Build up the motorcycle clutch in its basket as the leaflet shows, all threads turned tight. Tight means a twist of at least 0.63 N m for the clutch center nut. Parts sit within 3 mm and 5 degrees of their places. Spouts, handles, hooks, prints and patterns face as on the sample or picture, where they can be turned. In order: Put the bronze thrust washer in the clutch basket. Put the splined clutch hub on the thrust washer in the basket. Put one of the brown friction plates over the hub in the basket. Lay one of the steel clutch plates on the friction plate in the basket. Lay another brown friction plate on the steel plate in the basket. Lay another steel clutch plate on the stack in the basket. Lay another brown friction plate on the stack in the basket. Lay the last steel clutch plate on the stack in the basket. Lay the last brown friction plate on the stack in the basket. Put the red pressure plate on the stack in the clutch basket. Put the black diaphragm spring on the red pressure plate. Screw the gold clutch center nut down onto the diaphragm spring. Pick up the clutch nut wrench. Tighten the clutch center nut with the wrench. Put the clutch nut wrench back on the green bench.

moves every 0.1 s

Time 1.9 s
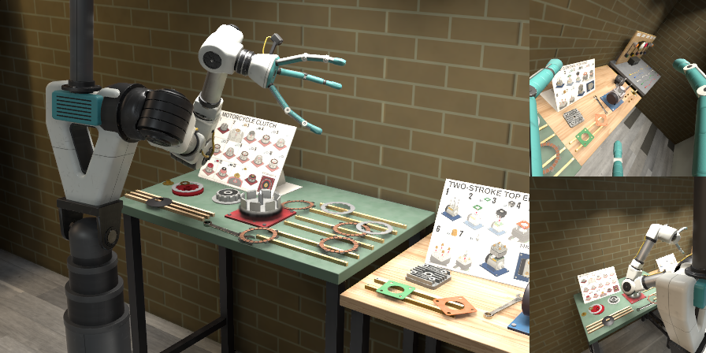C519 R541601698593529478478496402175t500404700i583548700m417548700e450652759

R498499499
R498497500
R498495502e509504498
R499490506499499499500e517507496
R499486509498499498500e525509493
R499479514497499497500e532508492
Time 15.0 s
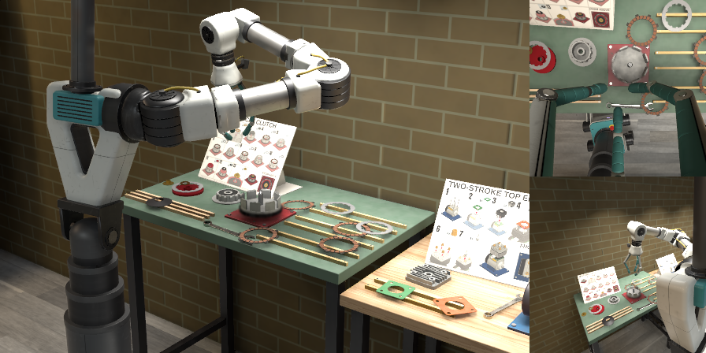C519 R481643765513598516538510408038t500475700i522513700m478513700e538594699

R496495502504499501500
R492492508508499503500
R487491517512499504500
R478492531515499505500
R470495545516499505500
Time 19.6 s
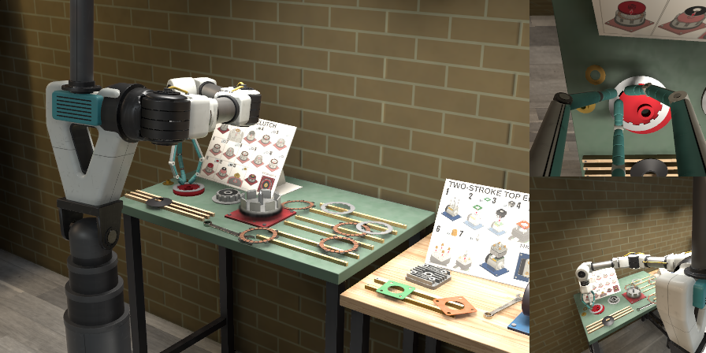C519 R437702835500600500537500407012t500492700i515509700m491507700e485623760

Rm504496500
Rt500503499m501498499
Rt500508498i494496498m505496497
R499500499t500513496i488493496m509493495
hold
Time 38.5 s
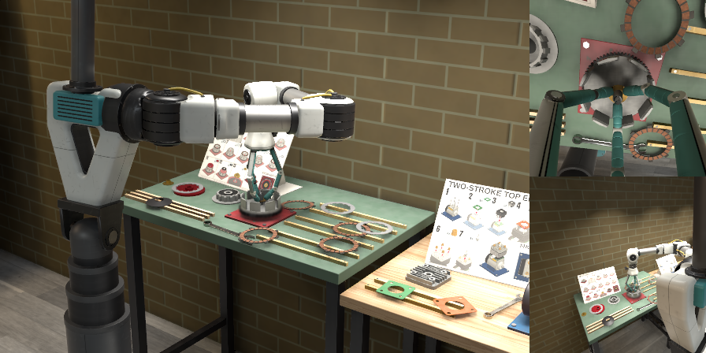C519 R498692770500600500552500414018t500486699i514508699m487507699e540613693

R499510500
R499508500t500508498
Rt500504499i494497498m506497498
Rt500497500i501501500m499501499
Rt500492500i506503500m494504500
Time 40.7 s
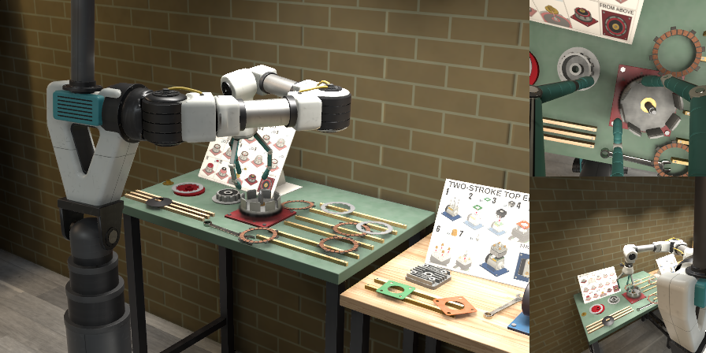C519 R486683786507597521553514416081t500453699i541524699m459523699e538610700

R458521558497499501500e473510569
R464523551491499503500
R472524541486499504500
R482521527485499505500
R490516516487500505500
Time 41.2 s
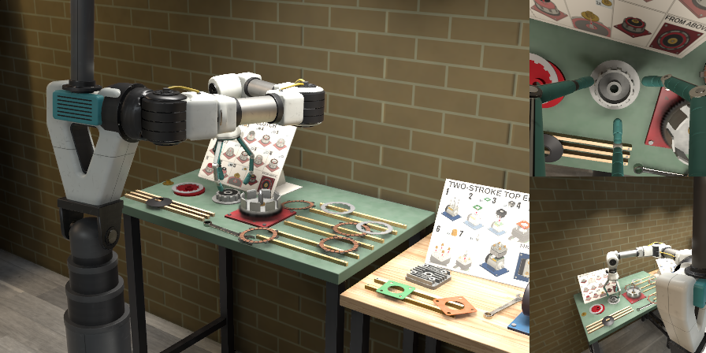C519 R473693804502600505554503416082t500453699i541524699m459523699e525614728

R495509506
R498503501497500502500
hold
R499499500500500500500
R499499500
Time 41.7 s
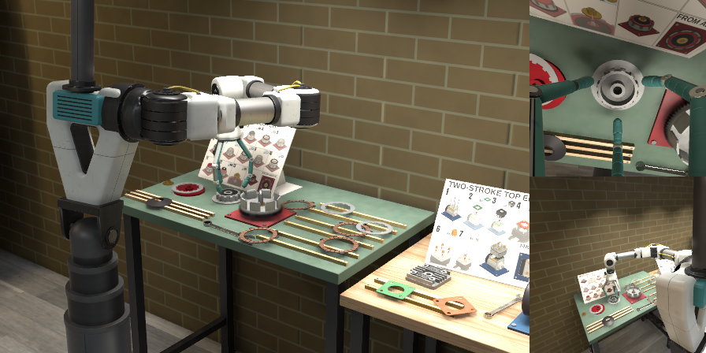C519 R473695805500600500553500415082t500453699i541524699m459523699e523616731

hold
R499501500
R499506500
R499512500
R499517500500500499500
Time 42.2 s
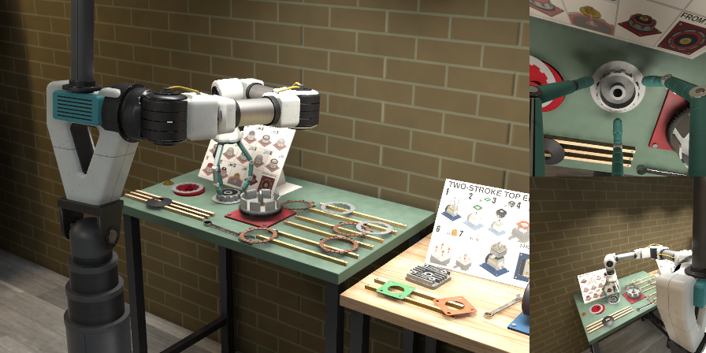C519 R473698805500600500553500415082t500453699i541524699m459523699e522617731

R499516499
R498513499
R498508499
hold
R499500500
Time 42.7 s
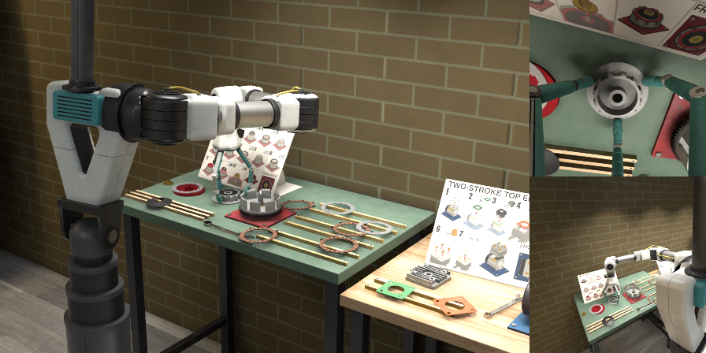C519 R473702805500600500553500415082t500453699i541524699m459523699e522620731

hold
Rt500506500i495497500m505497500
Rt500511500i490494500m510495500
Rt500512500i490494500m510494500
Rt500503500i496497500m504498500
Rt500513497i484490496m516490496
Rt500523494i471483491m529483491
Rt500528492i465480488m535480488
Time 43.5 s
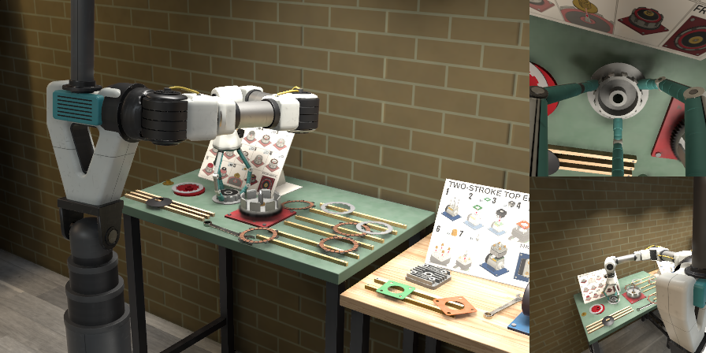C519 R473702805500600500553500415062t500463699i533519699m467519699e522620731

Ri466480489
Rm534479489
Rt500525494i466479489
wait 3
R499497500
R499496500
R499494500
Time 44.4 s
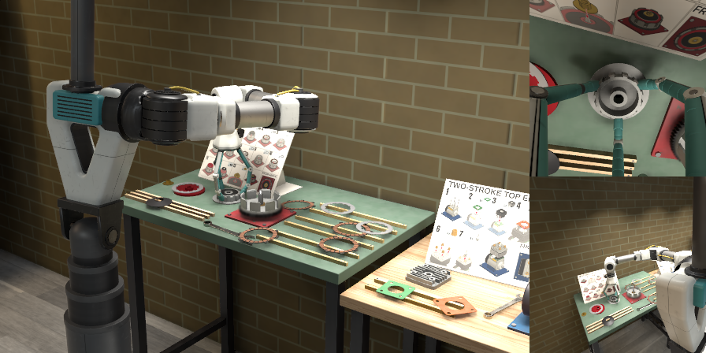C519 R473702805500600500553500415061t500465698i532519699m468520699e522620731

R499491499
R498486499
R498484499
R498483500
R499486499i465480489
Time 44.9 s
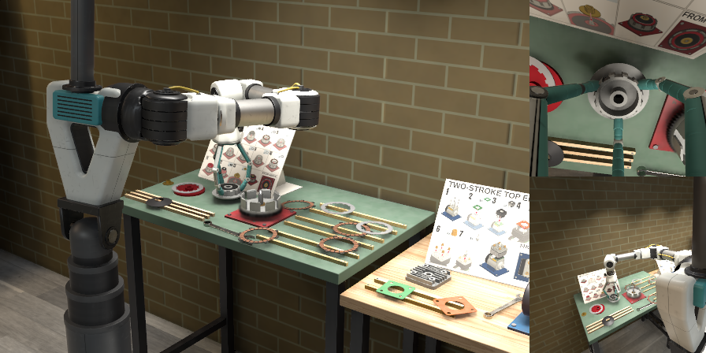C519 R473697805500600500553500415061t500465698i532519699m468520699e522618731

hold
hold
R499498500
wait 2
R499489497503500499500
R501478493508500497500m535480488
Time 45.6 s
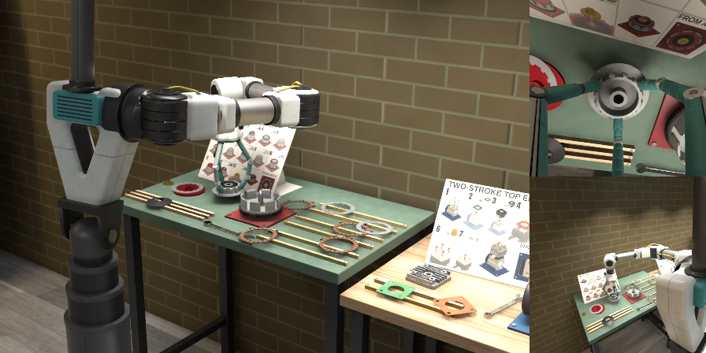C519 R473696805501600500553500415061t500465698i532520699m468519699e523617731

R507463484513501495500
R513455473516503495500
R523455461515505496500
R531464451511506498500
R538477444505507500500e528490429
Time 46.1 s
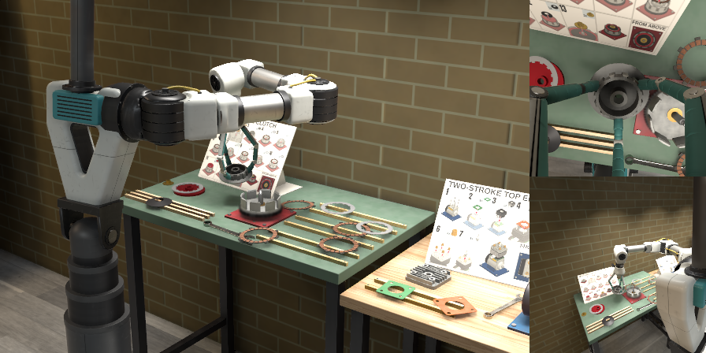C519 R480680794507598520550514414061t500465698i532520699m468520699e534609713

R540489442500507501500e523495429
R537498448494507503500e516499441
R531503456488506505500e510503458
R523507470484505506500e504504481
R515510482483503506500
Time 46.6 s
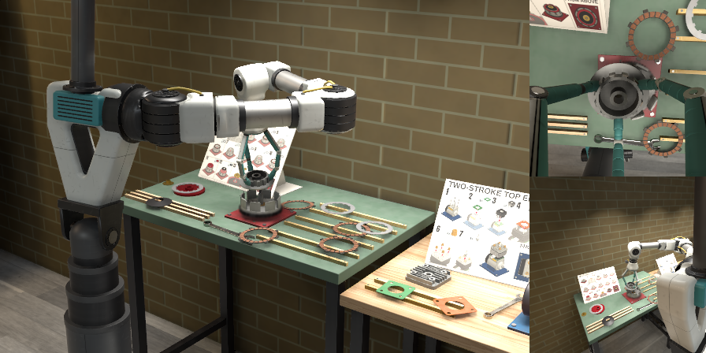C519 R496679773504599512541509409061t500465698i532520699m468520699e541608690

R507509492487501504500
R502507497
R500503499497500500500
hold
hold
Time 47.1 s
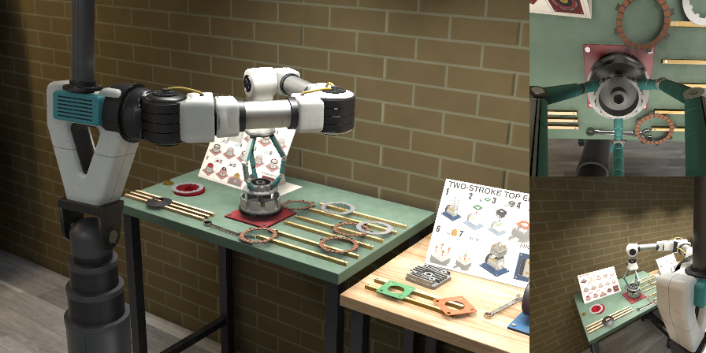C519 R498682770500600500540500408061t500465698i532519699m468520699e540609693

hold
R499501500500501500500
R499503500
R499507500
R498509500
R498511500t500524494i465481488
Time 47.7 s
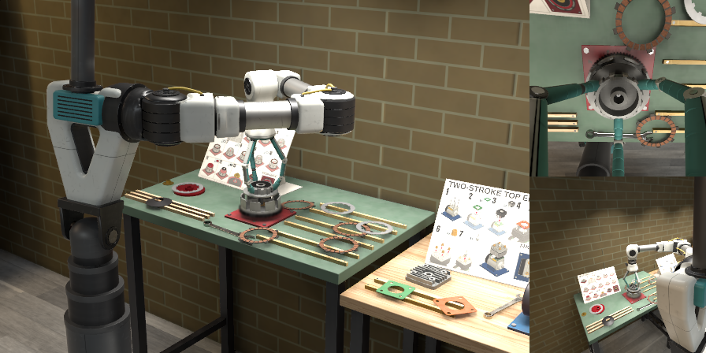C519 R498685771500600500539500408061t500465698i532519699m468520699e540610693

R498511500
R499511500
R499511499
R499511499
R499510499
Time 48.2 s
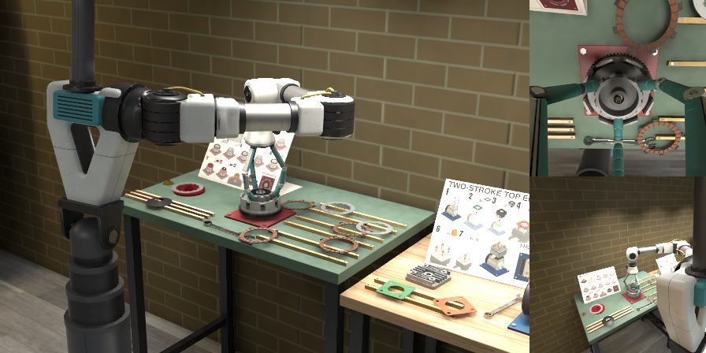C519 R498690771500600500539500408061t500465698i532520699m468520699e540613693

R499508500
R498507500t500518496i473485492m527485492
Rt500506499i491495498m509495498
Rt500499500i501500500m499500500
Rt500499500i501501500m499501500
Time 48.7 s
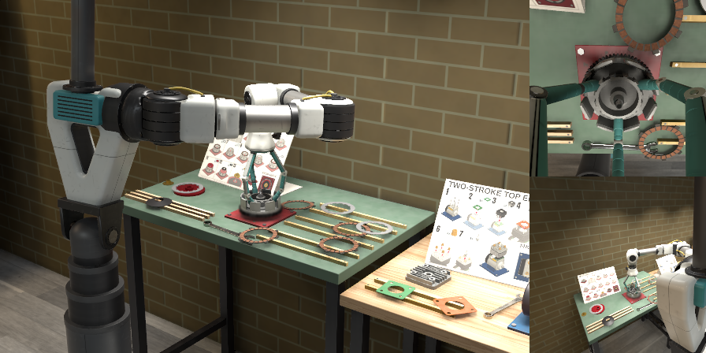C519 R498693771500600500539500408064t500463698i533521699m466521699e540614693

Rt500499500i501501500m499501500
Rt500498500i502501500m498501500
Rt500497500i503501500m498501500
Ri503502500m498501500
Ri504502500m499500500
hold
Ri504502500
Ri505503500
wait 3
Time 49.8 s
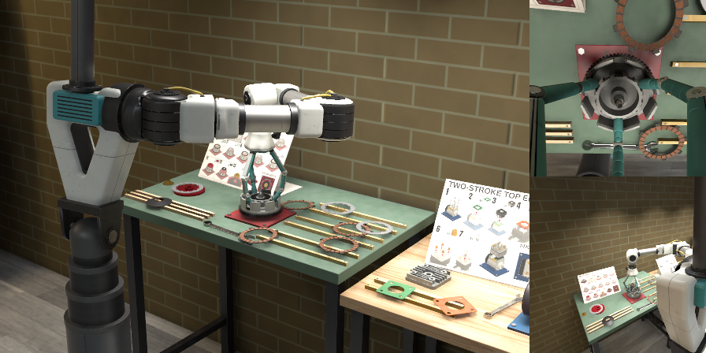C519 R498693771500600500539500408069t500460698i534521699m464522699e540614693

Ri506503501
R500496500
R500490500i506504501
R500482499501500500500
R499473499
R498470496503500498500t500494500i509505500m496502500
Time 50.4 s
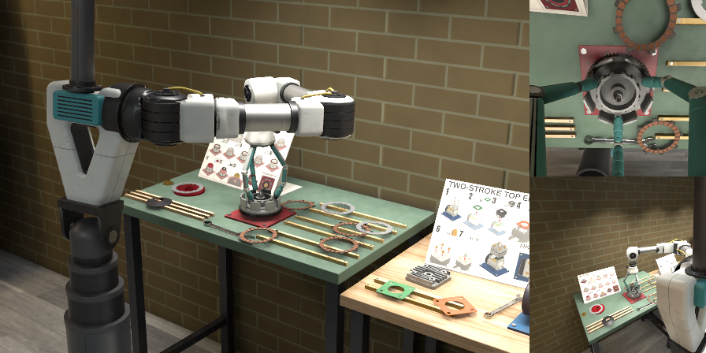C519 R498687771500600501539500408074t500460698i540525700m464522699e540612692

R497473491507500495500t500488501i508504500m491505501
R496481480510500492500t500488501i506502500m490505500
R495489466512500491500i502500500
R495497453510500492500e504495447
R495506440506500494500e502498438
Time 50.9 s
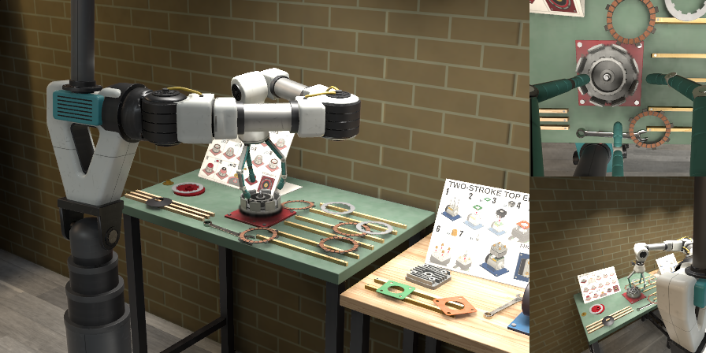C519 R498682760511598515539509409095t500447699i547527700m453527699e542609680

R495514434501500497500
R495520432498500499500
R495524440494500502500
R496526451489500504500
R497524467487500505500
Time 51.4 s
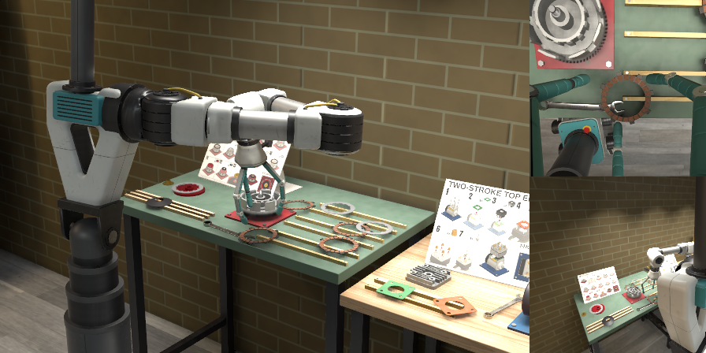C519 R496691734510599509539504408095t500447699i547527700m453527699e541611657

R499519481487500505500
R499512491491500503500
R499506496495500502500
hold
hold
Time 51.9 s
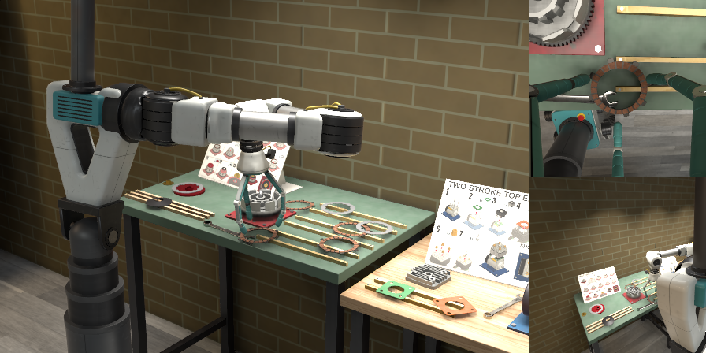C519 R496696730506600499539496408095t500447699i547527700m453527699e541613658

hold
R499503500
R499508501
R499513501499500500500
R499515501
R499513500
